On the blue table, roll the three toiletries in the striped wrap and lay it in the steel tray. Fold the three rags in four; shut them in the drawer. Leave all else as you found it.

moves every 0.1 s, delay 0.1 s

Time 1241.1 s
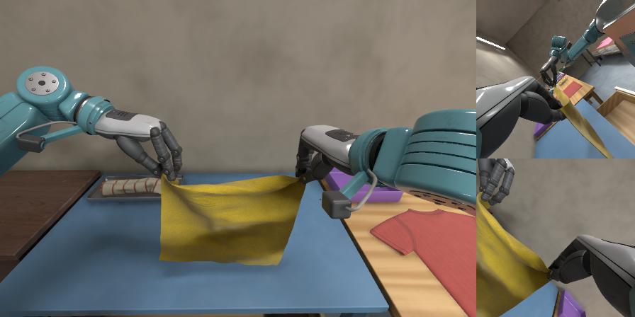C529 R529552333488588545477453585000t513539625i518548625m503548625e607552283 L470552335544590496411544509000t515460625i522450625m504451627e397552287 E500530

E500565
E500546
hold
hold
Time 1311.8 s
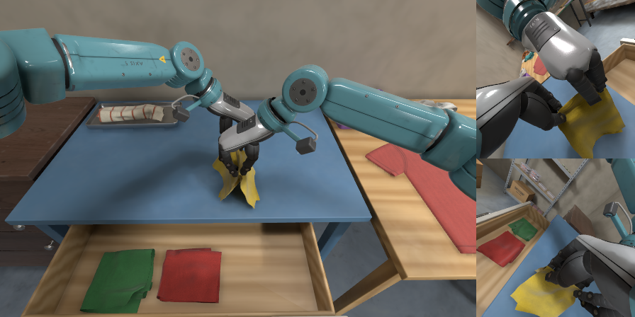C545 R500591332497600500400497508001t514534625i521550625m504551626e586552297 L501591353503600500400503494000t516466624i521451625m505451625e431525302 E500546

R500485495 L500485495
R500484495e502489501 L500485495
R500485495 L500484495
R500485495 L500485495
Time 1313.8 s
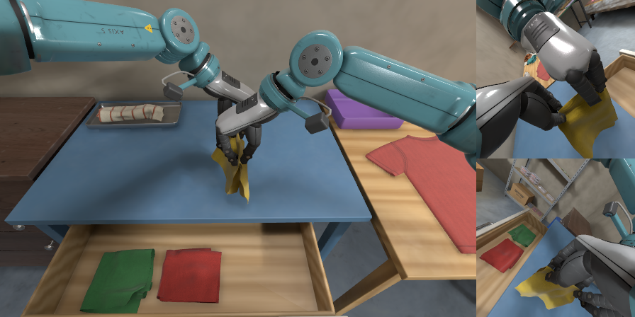C545 R500578328497600500400497507001t514534625i521550625m504551626e588545297 L501578349503600501400503494000t516466624i521451625m505451625e428516299 E500546

hold
hold
R505500495 L505500495
R510501489 L510501489500500499500
R517501482 L517501482
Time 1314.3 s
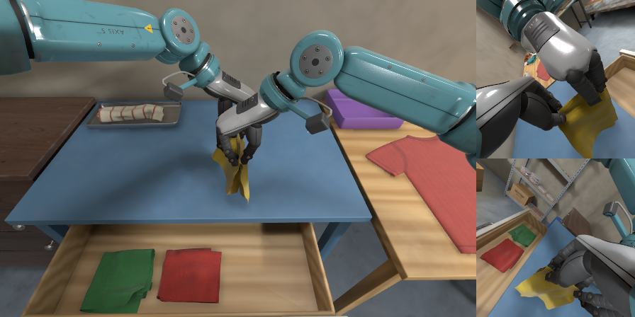C545 R501578327497600500400497507001t514534625i521550625m504551626e589545297 L502578348503600500400503494000t516466624i521451625m505451625e429516299 E500546

R521501477 L521501477500500498500
R523501475 L523500475500500498500
R523501474 L523501475500500498500
R524502475e529499481 L523501475500500498500
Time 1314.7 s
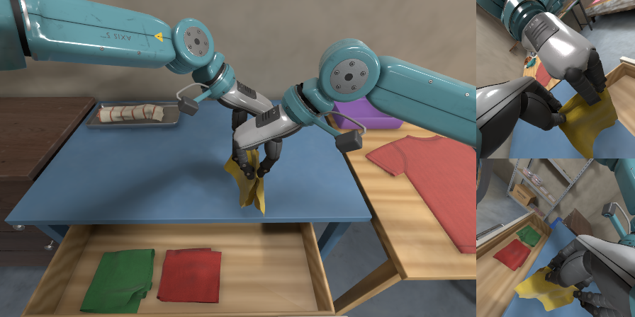C545 R509579318497600500400497507001t514534625i521550625m504551626e599546292 L510579339505600500400505494000t516466624i521451625m505451625e430512298 E500546

R524502475e528498480 L523502474
R523501475500500500500 L523501475500500498500
R523501475 L523502475
R523501475 L523501475500500498500
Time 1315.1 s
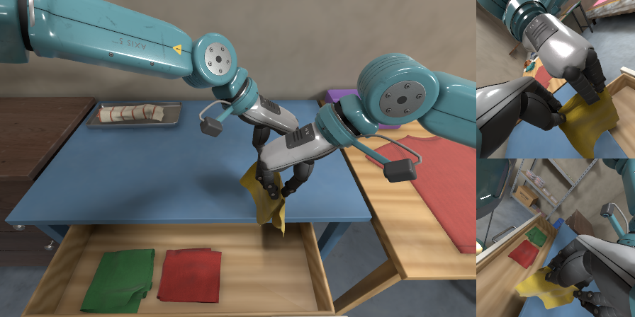C545 R519580308497600501400497508001t514534625i521550625m504551626e610546283 L520580328508600501401508493000t516466624i521451625m505451625e434508297 E500546

R524501475 L523501475500500498500
R524502475 L523501475500500498500
R523502475 L523502475500500498500
R524503478 L524503478500500498500
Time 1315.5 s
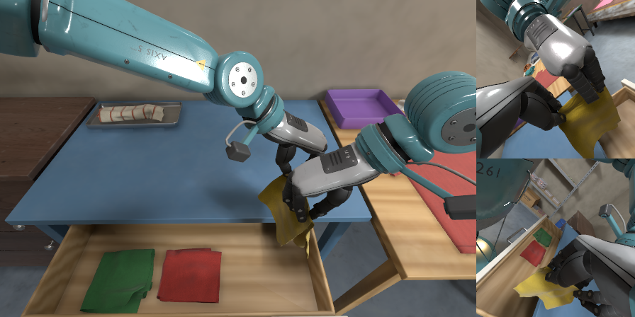C545 R529580297497600501400497508001t514534625i521550625m504551626e620546272 L530580318510599501401510493000t516466624i521451625m505451625e441503295 E500546

R526505481 L525505481500500498500
R528508487 L527508487500500497500e521508502
R530511492 L529511492500500497500e520515505
R531513496 L531513496500500497500e523519505
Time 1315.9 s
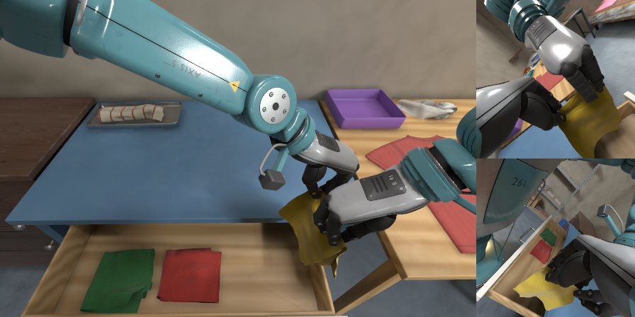C545 R539582289497600501400497508001t514534625i521550625m504551626e629545258 L541582310513599501401513493000t516466624i521451625m505451625e450502294 E500546

R531514497 L531513497500500497500e523518503
R531513497 L531513496500500497500e522520503
R531513496 L530513496501500497500e521521503
R529516496 L528516496501500497500e521524501
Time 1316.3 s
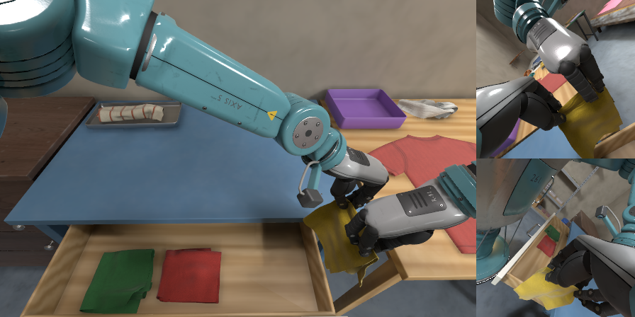C545 R553588287496600501400496508001t514534625i521550625m504551626e634542243 L554587307517599500402517493000t516466624i521451625m505451625e460510295 E500546

R526519497 L525519497500500497500e519524501
R519524499 L518525499e517523500
R512529499 L511529500e515523500
R507532499 L508532500e512524500
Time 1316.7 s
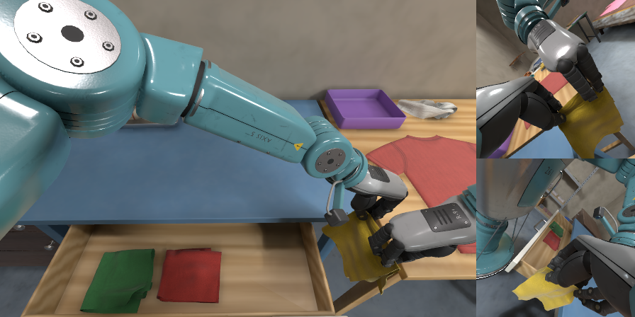C545 R563596286497600501400497508001t514534625i521550625m504551626e635540233 L565596306520598500402520493000t516466624i521451625m505451625e468521296 E500546

R506532500 L507532500e510526500
R505526501 L505527500e507523500
R504519500 L503519500e504515499
R502510499 L501510500e502509500
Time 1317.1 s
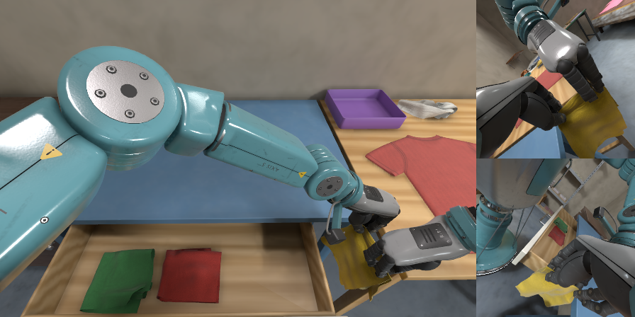C545 R566609285497600500400497507001t514534625i521550625m504551626e635542234 L568609306520598500402520494000t516466624i521451625m505451625e472532296 E500546

L501503500e501503500
R500500500
hold
hold
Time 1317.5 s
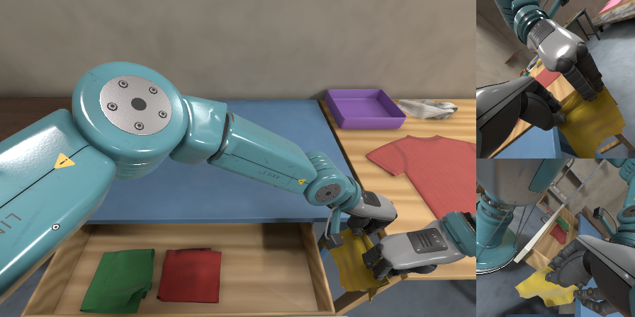C545 R567611285497600500400497507001t514534625i521550625m504551626e635542234 L568611306520598501402520493000t516466624i521451625m505451625e473534296 E500546

hold
hold
hold
hold
